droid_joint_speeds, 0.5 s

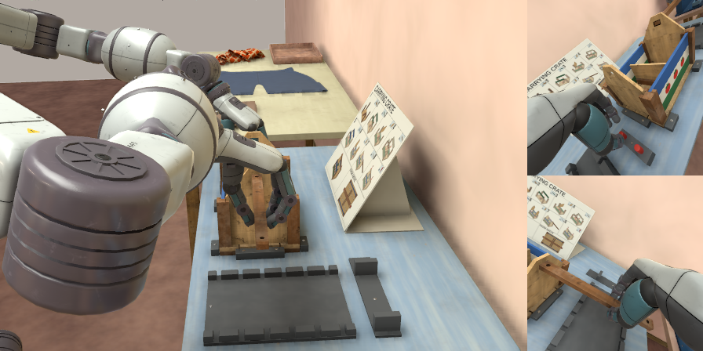R joints 96 57 -84 134 30 -87 94, 614 -174 173, 8 4 -100, 96 -25 7, 15, tips 22 40 153, 30 74 155, 6 75 154. L joints 80 64 -67 101 82 -41 -16, 722 302 84, 5 -4 -100, -70 71 -6, 24, tips 22 -36 153, 30 -80 154, 6 -80 155. Torso joints 408. Base. Camera 353 -1053 623, 27 88 -38, 95 -30 -3

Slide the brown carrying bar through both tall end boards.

[0.00, -0.01, 0.00, -0.01, 0.00, -0.01, 0.00, 1.00, 0.000, 0.000, 0.000, 0.000, 0.000, 0.000, 0.000, 0.000, 0.000, 0.00, 0.00, 0.00, 0.00, -0.02, 0.00, 0.03, 0.79, 0.000, 0.000, 0.000, 0.000, 0.000, 0.000, 0.000, 0.000, 0.000, 0.000, 0.000, 0.000, 0.000]
